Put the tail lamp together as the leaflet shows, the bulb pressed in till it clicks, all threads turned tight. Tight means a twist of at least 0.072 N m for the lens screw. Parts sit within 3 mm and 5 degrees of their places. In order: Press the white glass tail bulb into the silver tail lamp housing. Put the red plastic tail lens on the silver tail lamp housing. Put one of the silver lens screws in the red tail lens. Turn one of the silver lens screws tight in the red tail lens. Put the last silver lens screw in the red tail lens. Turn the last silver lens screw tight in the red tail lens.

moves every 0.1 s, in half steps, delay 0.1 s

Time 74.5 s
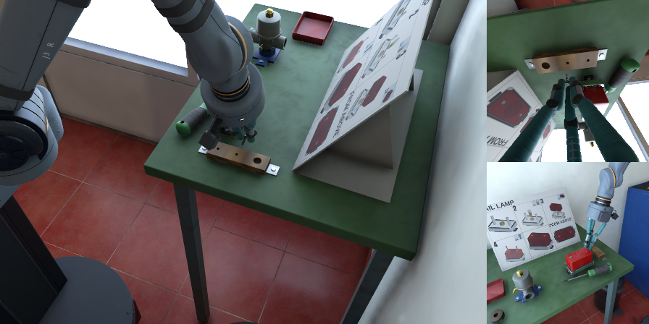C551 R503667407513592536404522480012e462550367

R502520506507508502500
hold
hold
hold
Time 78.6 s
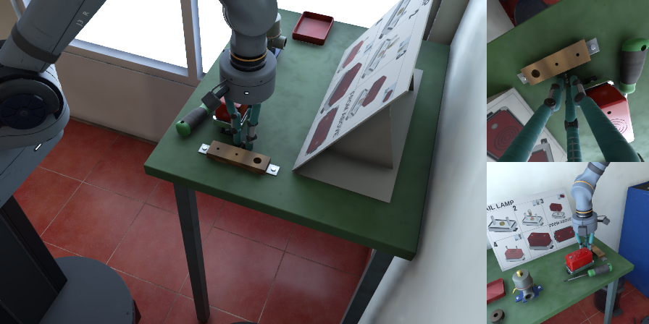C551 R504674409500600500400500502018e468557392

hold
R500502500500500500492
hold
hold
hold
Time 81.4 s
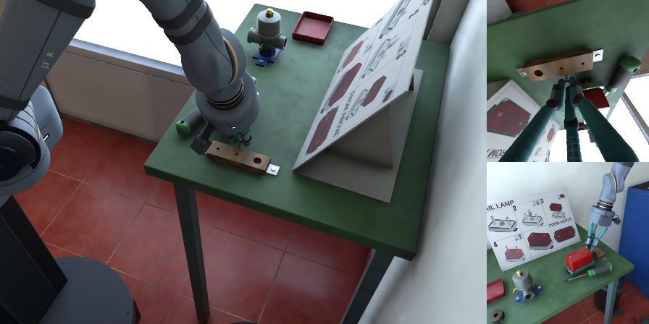C551 R502670407513592536403519486012e463552367

R494498495466500512500
R496498493462500513500
R497500490464500511500
R500500492469502509500
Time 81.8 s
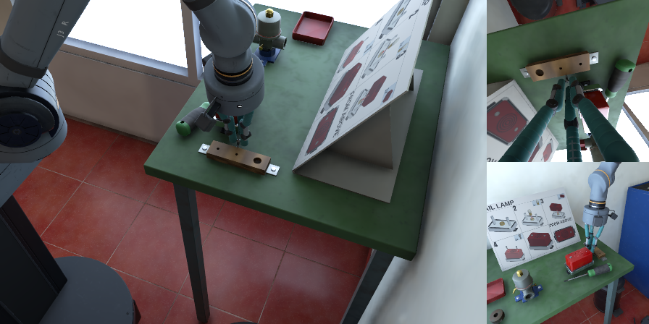C551 R501669406504599515402507482012e463551380

R501492496481500506500
R501482502490496503500
R498460509496484501500
R496436516500472500500
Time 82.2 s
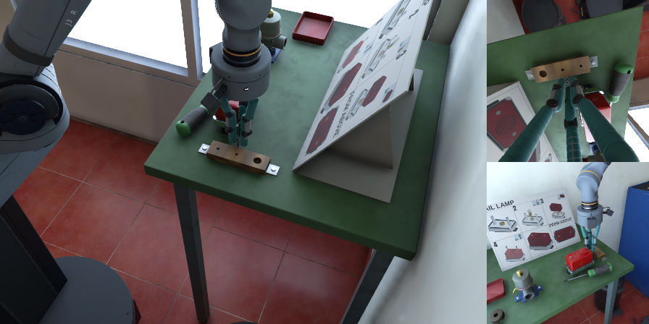C551 R501667405499600501402500481012e464552387

R494420521502458501500
R490412524502446501500
R489426526503436503500
R487450533503428503500
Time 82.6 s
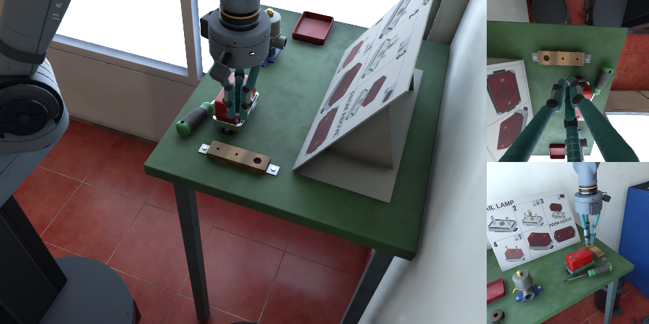C551 R500651409499600501412500453012e456547385

R486476536503422503500
R486498536506418505500
R485514534507418504500
R487522533507422502500
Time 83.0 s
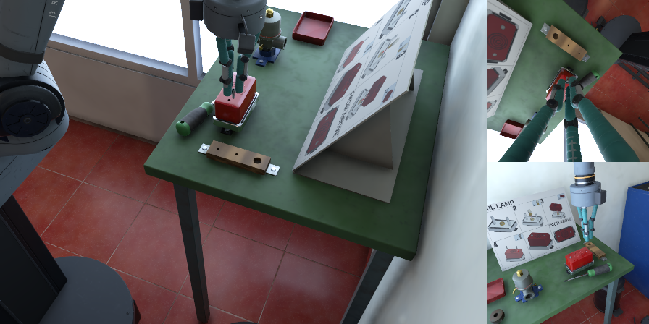C551 R496644416496600502451500413012e454547386

R489522526506438500500
R491518519504456501500
R495510510502476501500
R499504502502492499500
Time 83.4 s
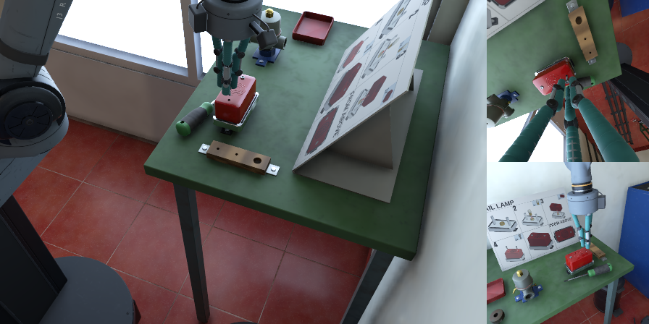C551 R494649422494600503496503400012e456549388

hold
hold
hold
R502502499504500505500
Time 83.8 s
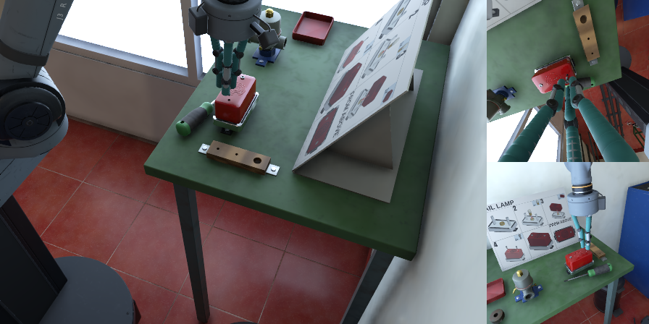C551 R494649422494600503500503400012e456549388

R504504499509500510500
R503508497512500513500
R505508496512500511500e529524472
R503508497509500510500e527530465
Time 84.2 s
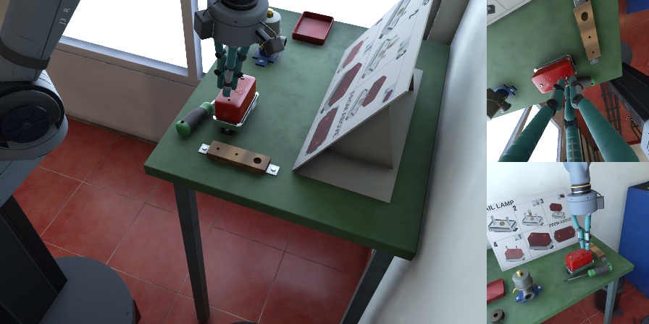C551 R494650422488599508499508400012e460551387

R499508498e516522476
R498508501
R499508502
R500508500
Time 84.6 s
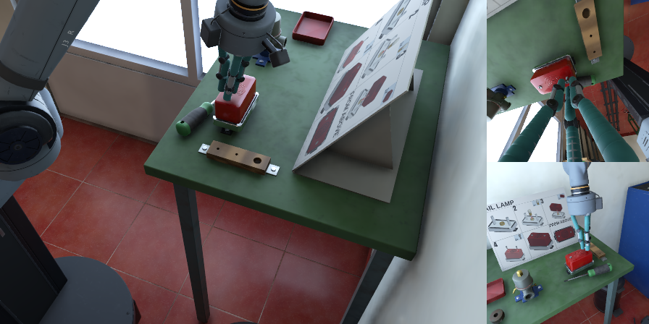C551 R494652421484598512499512401012e463555382

R502508499
R500506500
R500504500500500500500
hold
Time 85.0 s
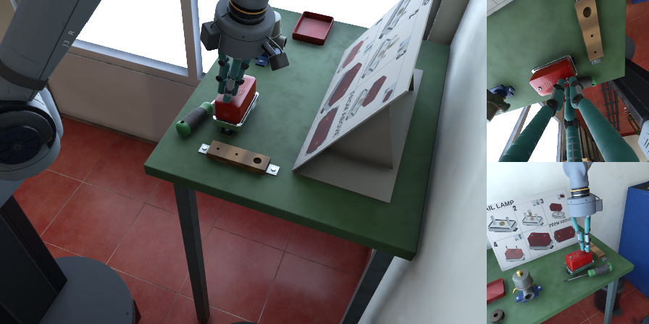C551 R494653421483598512499512401012e464556382

hold
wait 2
R500502500
R500506500
R500506500
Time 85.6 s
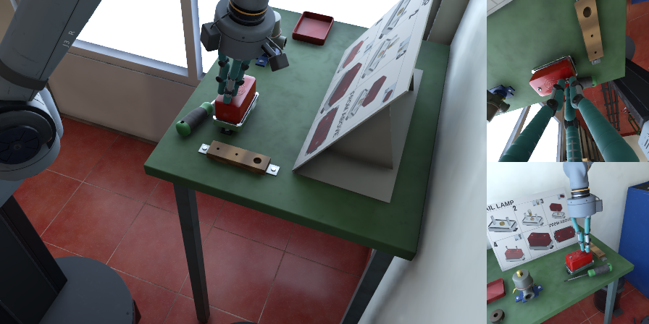C551 R494654421483598512499512401012e464556382

R500504500
R500502500500500500506
hold
hold
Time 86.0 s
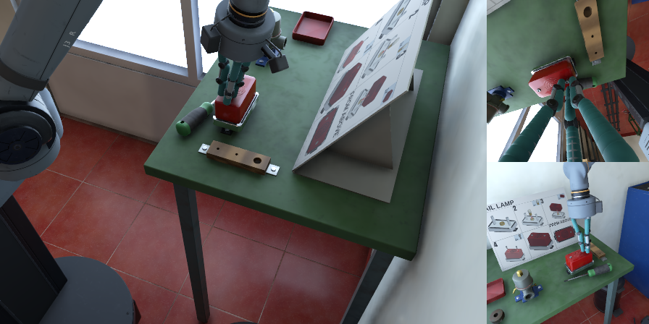C551 R494655421483598512499512401012e464556382

hold
hold
R500500500
R502500499497500497500
R504500499490500486500
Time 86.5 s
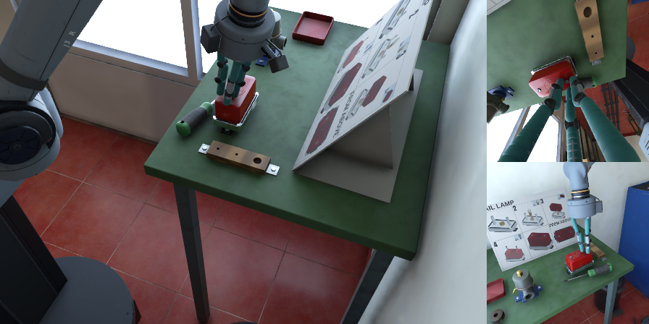C551 R494654421483598512499512401018e464556382

R503502497484500480500
R504502499484500480500
R504502499487500483500
R502500499493500490500
